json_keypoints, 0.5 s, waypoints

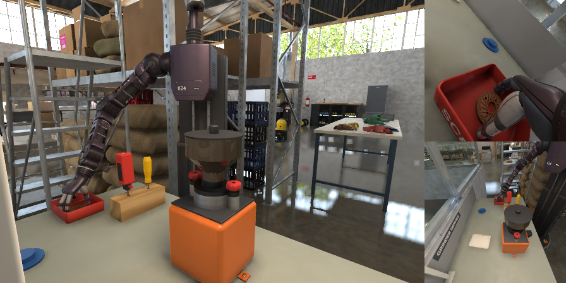R 369 -360 15, 1 0 -100, 98 -17 1, 76, tips 13 -5 105, 20 83 105, 5 85 105, -8 34 51, -18 33 47. Base. Camera 1028 297 409, -96 -21 -18, -22 98 0
{"arm": {"points": [368.5, -360.1, 135.1, 321.7, -351.6, 14.8, 416.6, -368.5, 15.3], "thumb": [12.5, -4.8, 104.6], "index": [20.1, 83.5, 105.1], "middle": [5.3, 85.0, 104.6], "ring": [-8.1, 33.6, 51.4], "little": [-17.9, 32.7, 47.0]}, "base": [0.0, 0.0, 0.000]}

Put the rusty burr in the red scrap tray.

{"arm": {"points": [368.8, -360.2, 152.1, 324.7, -352.1, 32.1, 413.2, -367.8, 32.1], "thumb": [12.5, 1.1, 105.6], "index": [20.1, 79.2, 106.2], "middle": [5.2, 82.1, 105.2], "ring": [-8.1, 33.5, 55.2], "little": [-17.2, 32.5, 49.3]}}
